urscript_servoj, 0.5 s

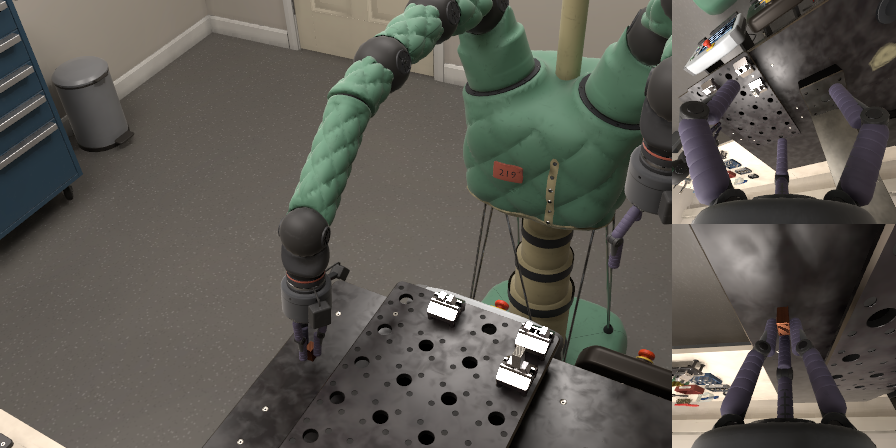R joints 0 72 6 37 -24 57 -18, 776 -168 -2, 17 -1 -99, -45 89 -9, 17. L joints 3 37 -7 68 -20 81 0, 620 310 298, 0 0 -100, 0 100 0, 102. Torso joints 328. Camera 1416 404 1024, -60 -45 -66, -52 85 -10
servoj([0.0043, 1.2533, 0.1095, 0.6411, -0.4227, 0.9906, -0.3077]) # right
rq_move(213) # right
servoj([0.0568, 0.6379, -0.1197, 1.1923, -0.3532, 1.4181, -0.0057]) # left
rq_move(0) # left
set_torso([0.328])

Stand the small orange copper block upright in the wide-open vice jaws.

servoj([-0.0983, 1.0597, 0.1967, 0.8175, -0.4501, 0.9673, -0.1818]) # right
rq_move(255) # right
servoj([0.0564, 0.6392, -0.1198, 1.1910, -0.3534, 1.4184, -0.0055]) # left
